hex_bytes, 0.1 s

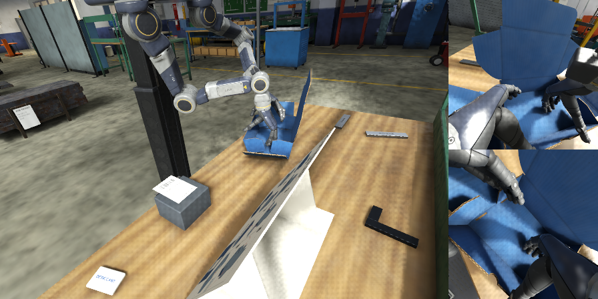R 109 480 856, -50 86 7, 86 50 -11, 96, tips 15 -18 121, 21 95 125, 4 90 125, -13 90 122, -27 90 109. L 157 438 955, -28 72 -64, -95 -10 31, 96, tips 16 21 118, 21 -115 120, 4 -114 121, -11 -114 117, -30 -112 96. Base. Camera 521, -4 53 85, 100 8 0

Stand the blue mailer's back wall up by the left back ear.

800800800800800800284800800800800800800800800800800800800800800800800800800800800800000800800800800800800800800800800800800800800800800800800
